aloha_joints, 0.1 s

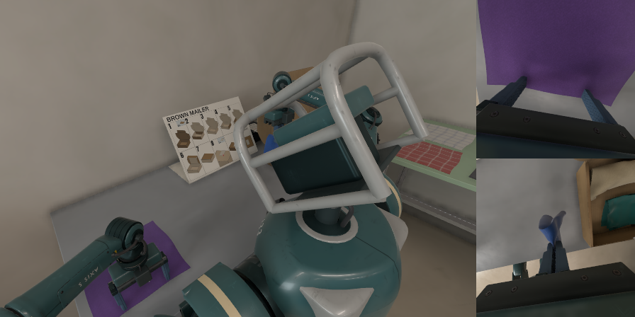R joints 125 62 -96 99 -69 112 42, 407 -328 223, -1 0 -100, -3 -100 0, 3. L joints 112 68 -115 131 -86 82 -119, 339 259 14, 0 0 -100, -1 -100 0, 107. Torso joints 267. Base. Camera -99 308 624, 65 -56 -52, -66 -75 -2
[1.951, 1.181, -1.999, 2.280, -1.506, 1.426, -2.083, 0.97, 2.184, 1.080, -1.680, 1.729, -1.199, 1.951, 0.732, 0.03, 0.267, 0.000, 0.000, 0.000]

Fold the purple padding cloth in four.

[1.954, 1.205, -1.999, 2.322, -1.511, 1.434, -2.064, 0.97, 2.224, 1.103, -1.721, 1.695, -1.208, 1.966, 0.678, 0.05, 0.267, 0.000, 0.000, 0.000]
